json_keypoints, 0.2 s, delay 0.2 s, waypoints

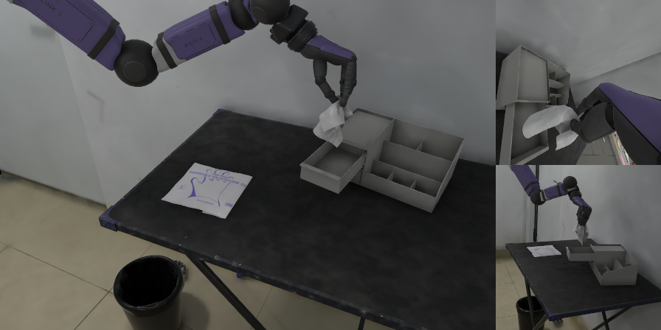R 635 236 999, 31 -27 -91, 84 53 12, 0, tips 16 42 121, 21 58 122, 3 51 124, -13 48 119, -27 50 106. Base. Camera 766 -516 1352, -34 75 -57, 91 41 0
{"arm": {"points": [598.4, 268.6, 1108.2, 626.7, 231.1, 997.3, 643.4, 241.8, 999.7], "thumb": [16.3, 41.9, 121.1], "index": [21.4, 58.1, 121.9], "middle": [3.3, 51.2, 124.4], "ring": [-12.6, 48.1, 119.0], "little": [-27.4, 50.3, 106.2]}, "base": [0.0, 0.0, 0.000]}

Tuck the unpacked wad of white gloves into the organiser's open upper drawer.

{"arm": {"points": [609.7, 268.2, 1103.2, 637.8, 230.6, 992.3, 654.6, 241.3, 994.7], "thumb": [17.0, 57.2, 114.3], "index": [20.9, 52.3, 120.9], "middle": [4.4, 42.8, 120.1], "little": [-27.2, 50.1, 106.5]}}
